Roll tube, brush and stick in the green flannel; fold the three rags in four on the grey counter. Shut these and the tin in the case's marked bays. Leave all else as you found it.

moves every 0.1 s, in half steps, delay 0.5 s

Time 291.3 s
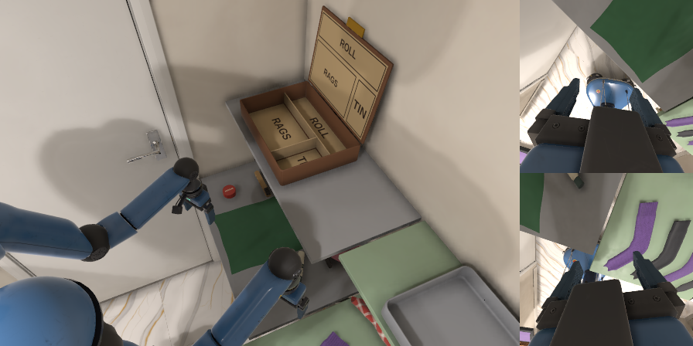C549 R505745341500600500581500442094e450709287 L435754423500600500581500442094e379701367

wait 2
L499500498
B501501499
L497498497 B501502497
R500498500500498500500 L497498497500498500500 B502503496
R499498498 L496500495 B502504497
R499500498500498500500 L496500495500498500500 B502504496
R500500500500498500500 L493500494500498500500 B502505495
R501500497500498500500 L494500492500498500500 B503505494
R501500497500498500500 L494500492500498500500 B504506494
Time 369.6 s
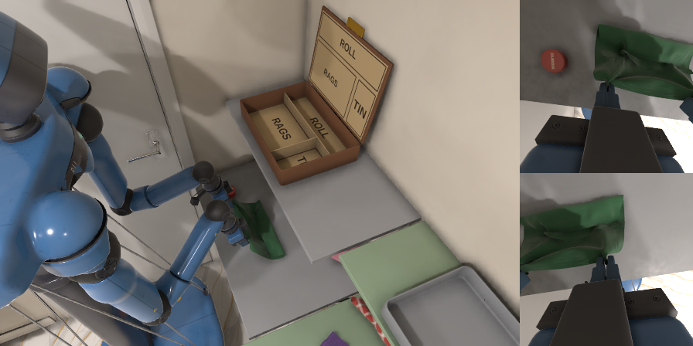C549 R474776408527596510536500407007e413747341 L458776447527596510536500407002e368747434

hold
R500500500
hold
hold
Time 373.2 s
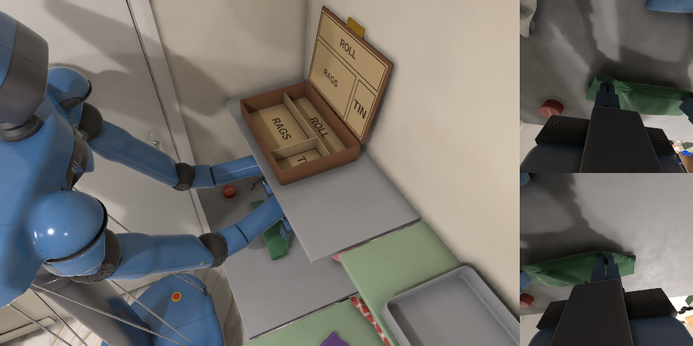C549 R508790422488599495536500407007e454724373 L493790461488599496536500407002e422729446

R507506503 L504506501499500502500
R514512503499500502500 L509514504
R516512504 L511514504499500502500
R515512506499500502500 L509514504
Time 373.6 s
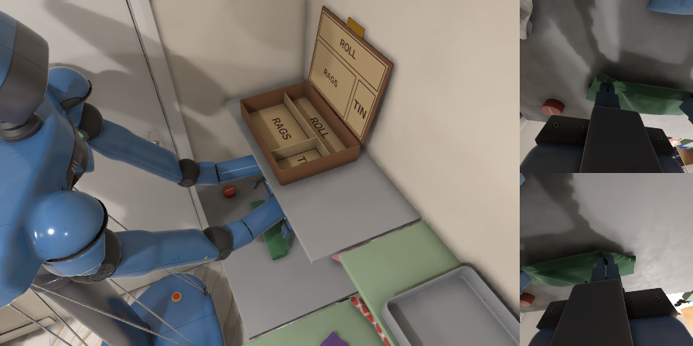C549 R509791422484598494536500407007e457721375 L494790461484599494536500407002e425727447

R509506504 L506506502
R502500501
L500498500
hold
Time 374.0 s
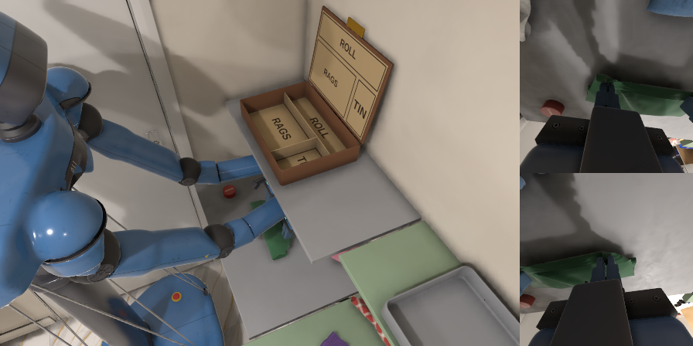C549 R510792422483598493536500407007e459718376 L495792461483598494536500407002e427725448

R500500500500500500515 L500500500499500502520
R500500500
hold
hold
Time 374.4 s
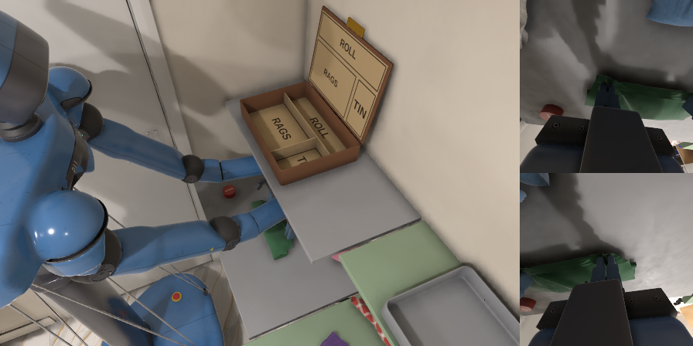C549 R512794423482598493536500407007e463714378 L496794462483598493536500407002e429723448

hold
hold
hold
hold
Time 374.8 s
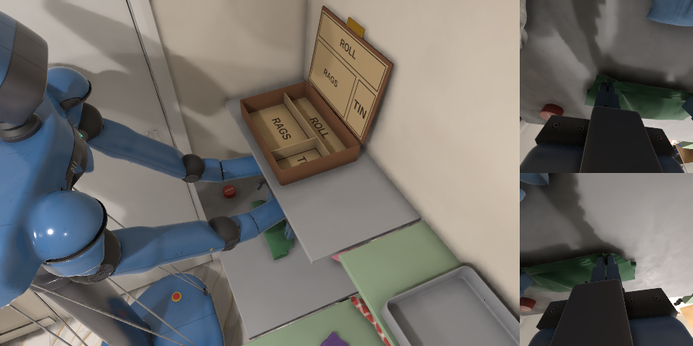C549 R512794423482598493536500407010e463714378 L496794462482598493536500407002e430722448

R510500502503500493500 L510500506503502493500
R520500504506500485500 L519498512507502483500
R522498504507500481500 L521496512507500481500
R520496504507500481500 L518494514507500483500
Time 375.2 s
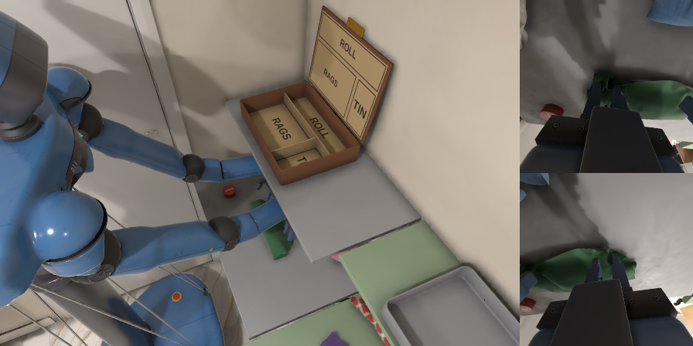C549 R512794423482598493536500407022e463714378 L496794462482598493536500407022e430722448

R519490501507500481500 L516490513506500485500
R518484498507500481500 L513484511505500487500
R510488497 L506488507
R503494499
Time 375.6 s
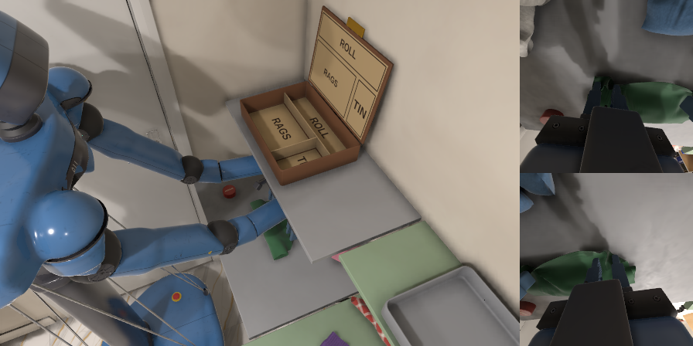C549 R515794423489599496536500407022e461716377 L499794464489599496536500407022e428724448

hold
hold
R495498502501492498503 L494496504501508498503
R490494503501482496507 L487494506501518496507
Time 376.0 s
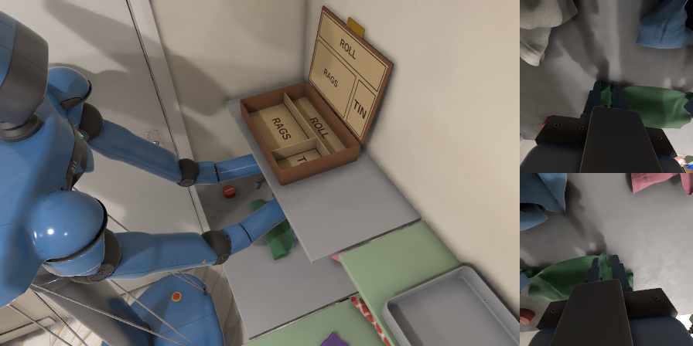C549 R519791423503600501536500407022e456723373 L502791466500600500536500407022e425727448

R483492504500474494500 L479492509502526494500
R481490505499468491512 L474490511504530495512
R480490507499466491500 L470492512504534495500
R479492509500466494504 L469494514505536493504
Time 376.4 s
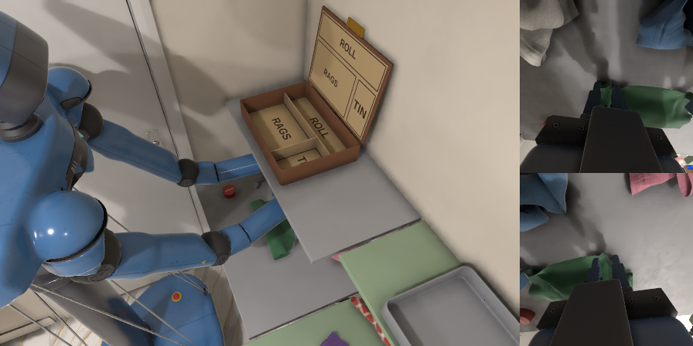C549 R519791424503600501537500407022e456723373 L502791466500600500535500406022e424727448

R479494509500466494500 L468494516505534493500
R482494508498466493507 L466494515504534495506
R479496509498464493500 L464496514503534497500
R477496510498464495507 L462496515504534500507
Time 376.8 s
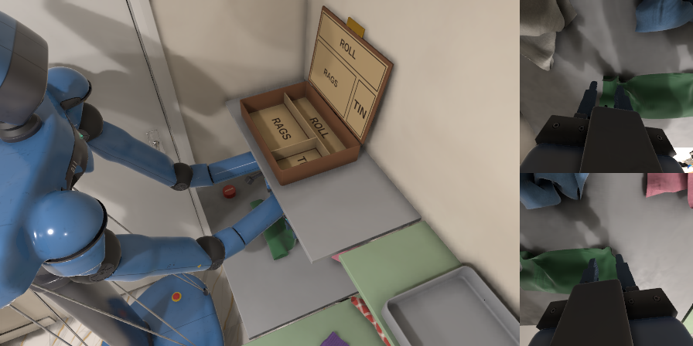C549 R516789425508600502555498417034e451727371 L497789469504600502515501401034e419731447

R477498510497466497500 L459498518504534500500
R476498512496466499508 L454498519504536501507
R473500513494466498500 L452498520504534501500
R475498514494466498508 L450498519504534501506
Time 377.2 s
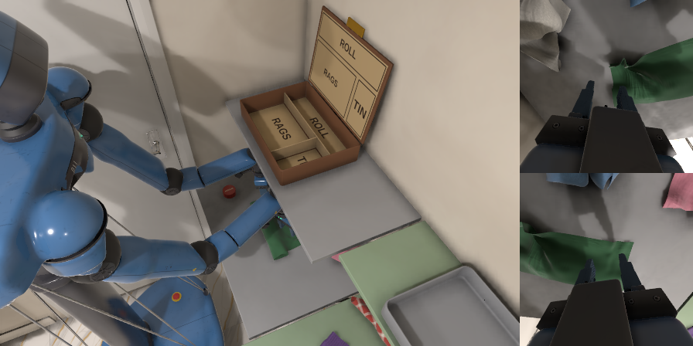C549 R511788427512599505575494434045e446731369 L490788472509600503488504401044e409737447

R475498514496464499500 L450500519504536501500
R475498514496464499507 L451500515504536501506
R476500512496466499500 L453500512504534501500
R479500511496466500503 L455498510503534503500
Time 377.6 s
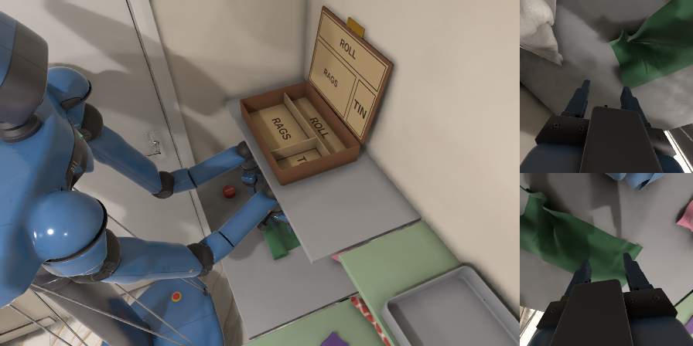C549 R506787429513599506590491457060e443733369 L481787476510599504462507408058e401741446

R480500507495466502500 L457500507502534505500
R480502507495466502503 L458502503502534505503
R480504507495466502500 L461504502500536504500
R483504506494466504503 L461504500500534504500
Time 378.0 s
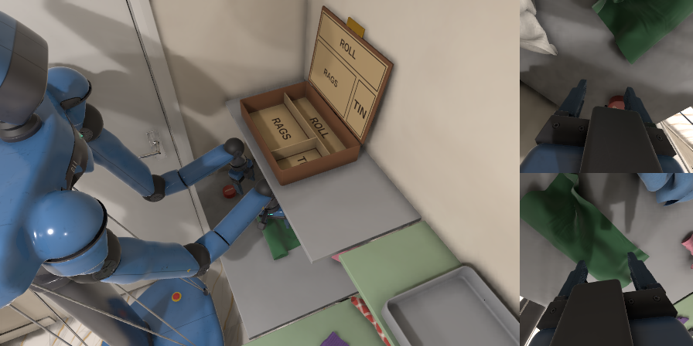C549 R501787432513599506598488483075e440734369 L470787480511599504439509421070e393744445

R485502505494468504500 L466504500502530505500
R488502504497474503500 L472504500502526505500
R490502503497480501500 L479504498501520503500
R493502502497486501500 L486502497499514502503
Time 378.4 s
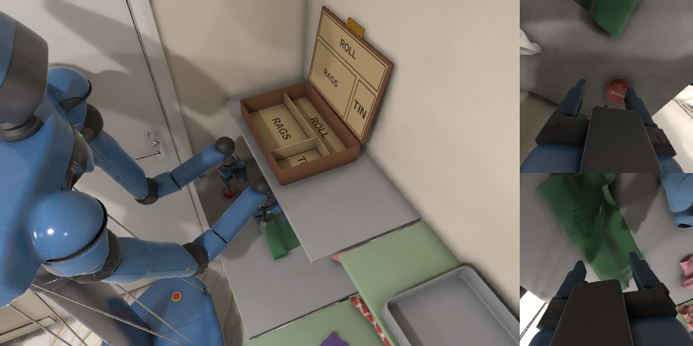C549 R496788434511599505599489510081e439734370 L460787481509600503420509440073e386745443

L493500497
L498500499500502500500
R500500500
hold
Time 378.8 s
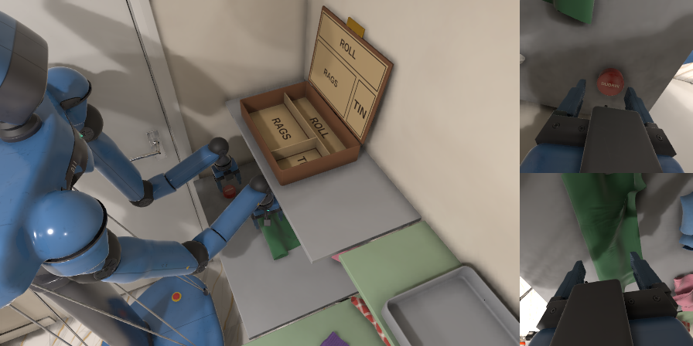C549 R493788435507600504594492532084e438734371 L453788481506600502409506459073e382746442

hold
hold
R500508500 L500506500
R500516500499500502500 L497514501500500500497
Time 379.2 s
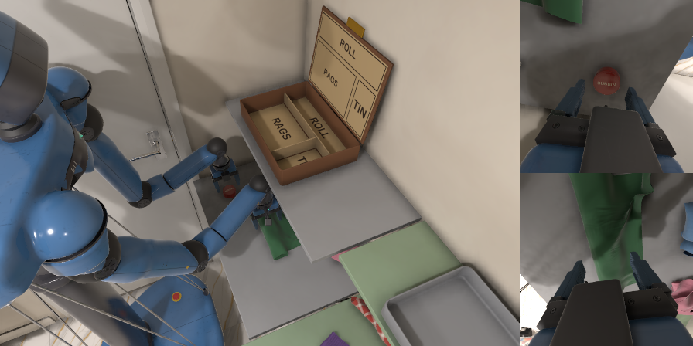C549 R492789435507600503593493536084e438734371 L452789481506600502407506464076e381746441

R500524500499500504500 L497522501
R502528501498500506500 L499526502
R503528499498500506500 L498526499
R501524498499500504500 L498522499502500501500
R500518500499500502500 L498516499
R500512500499500502500 L498510499
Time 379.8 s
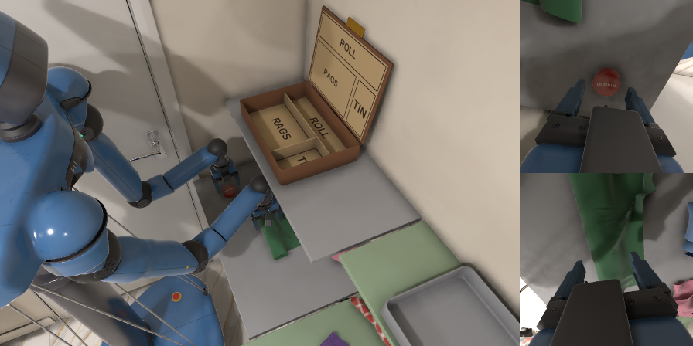C549 R492791435506600503593493536084e439733372 L452790481505600502407506464076e380746441

R500506500 L500506500
hold
hold
hold
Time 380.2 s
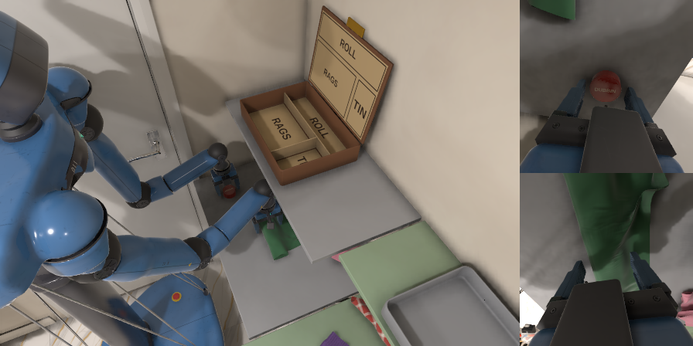C549 R493797435502600501593497536084e440732373 L451796481505600502407505464073e379747440

R500500500500500500496 L498498499500500500496
hold
R500498500
L500500500500500500496
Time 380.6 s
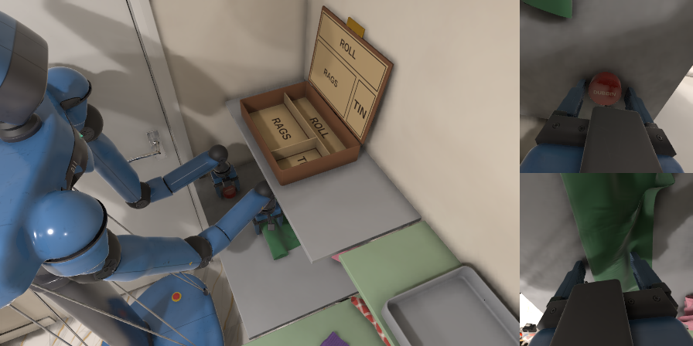C549 R493798436501600501593498536084e441731374 L451798481505600502407505464073e379747440

R500500500500500500496
L500500500500500500496
R500498500500500500496
L500498500500500500496
R498500499500500500496
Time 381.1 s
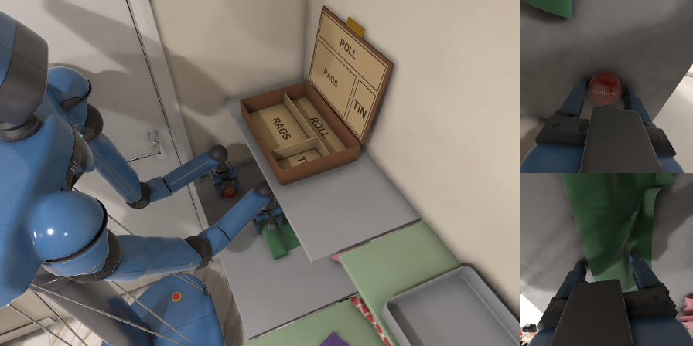C549 R493798436501600501593498536080e441731374 L451797481505600502407505464069e379747440

L500500500500500500496
R500500500500500500496 L500500500
L500500500500500500496
R500498500500500500496
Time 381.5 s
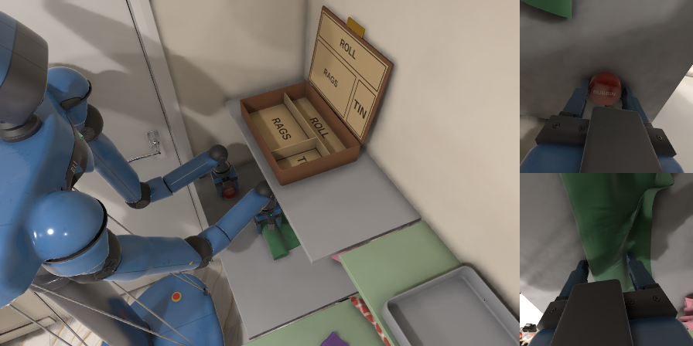C549 R493798436501600501593498536072e441731374 L451798481505600502407505464061e379747440

L500500500500500500496
R500500500500500500496
hold
R500500500500500500496
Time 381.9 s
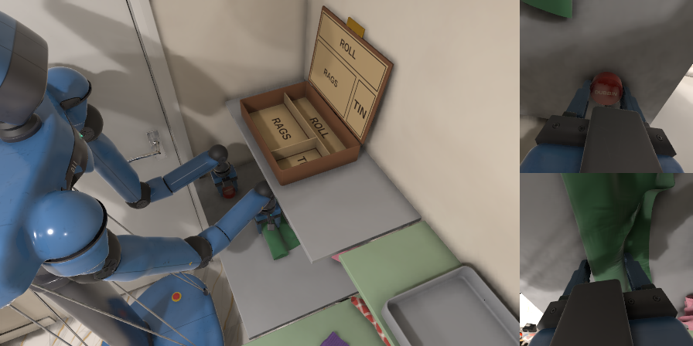C549 R493798436501600501593498536064e441731374 L451797481505600502407505464055e379747440

hold
R500500500500500500496
hold
R500498500500500500496
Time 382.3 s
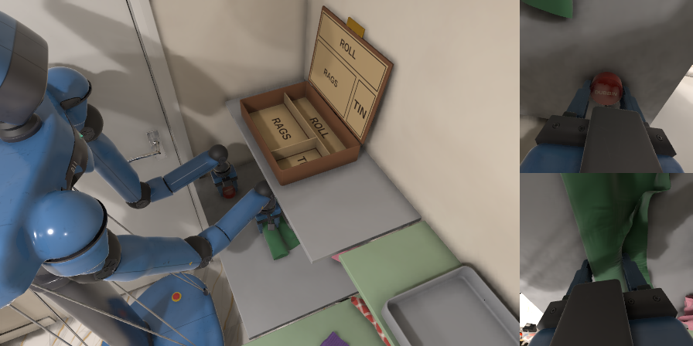C549 R493798436501600501593498536056e441731374 L451797481505600502407505464054e379747440

hold
R500500500500500500496
hold
hold
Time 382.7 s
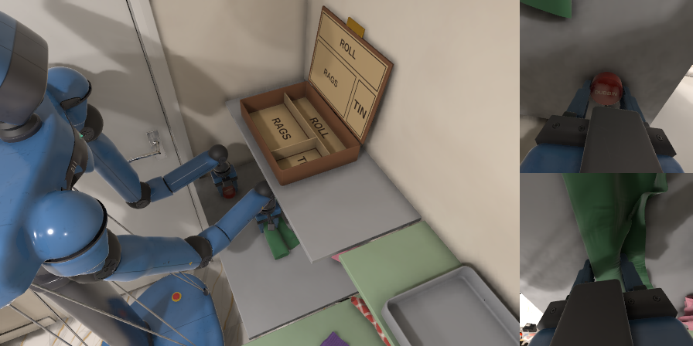C549 R493798436501600501593498536048e441731374 L451797481505600502407505464054e379747440

hold
hold
hold
R498486499501500498500 L500490500
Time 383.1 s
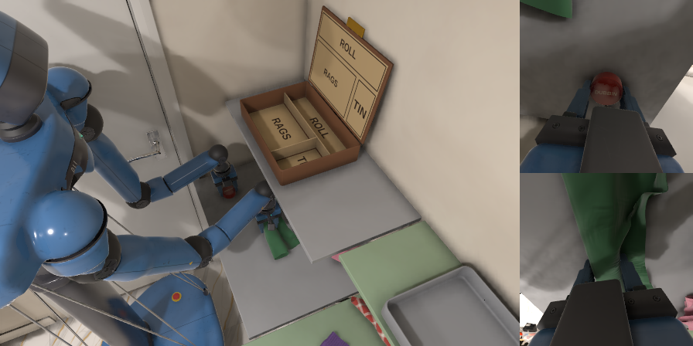C549 R493799436501600501593499536048e441731374 L451797481505600502407505464054e379747440

R496472499502500494500 L499482497501500498500
R493464497504500491496 L497474497502500494500
R488458493502500488496 L496472494503500493500
R478458489503500486500 L494472493504500491500
R473462487506500485500 L490476492504500489500
R467466485507500483496 L488480491504500489500
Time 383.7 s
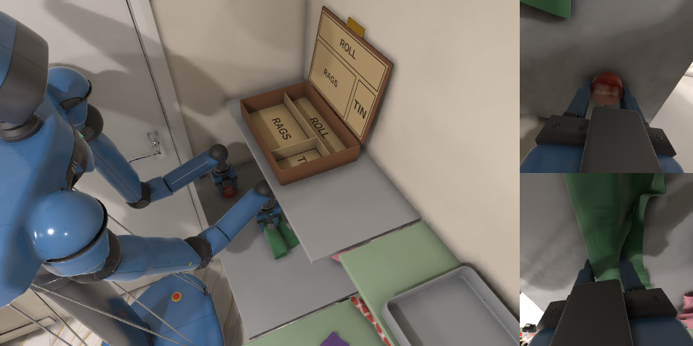C549 R493796436502600501593497536045e441731373 L451796481505600502407505464054e379747440

R463470484507500483496 L489482489504500489500
R471480487504500489496 L492486493504500491500
R488492493502500494496
R498498499500500500496
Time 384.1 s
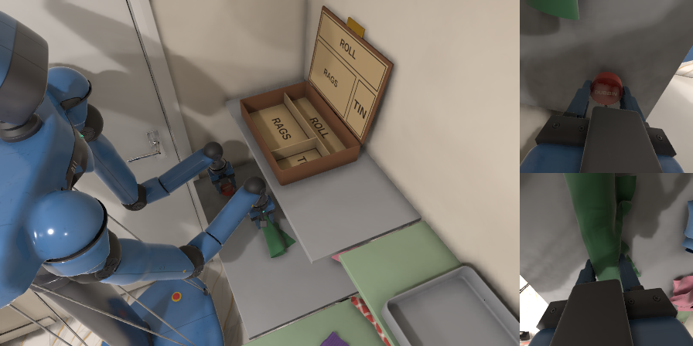C549 R489788434512599504592487536041e435736369 L450791480511599505407512464054e376747438

R502500501499500502496 L500500500
R502500501500500500496 L500500500
R500500500500500500496
R498500499500500500496
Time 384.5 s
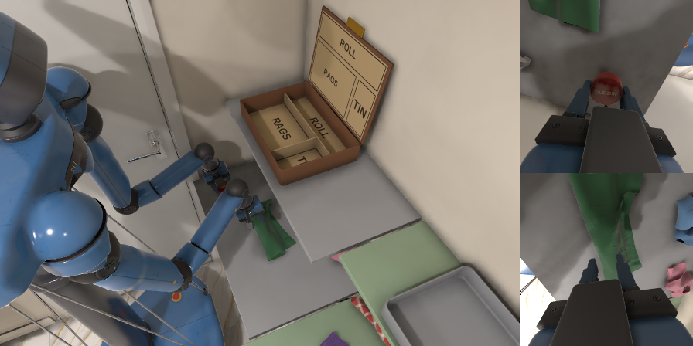C549 R482782431522597508591476535033e426741361 L448787478519598508409520465054e370747435

R498498499500500500496
R500500500500500500496
R502500501500500500496
R500500500500500500496
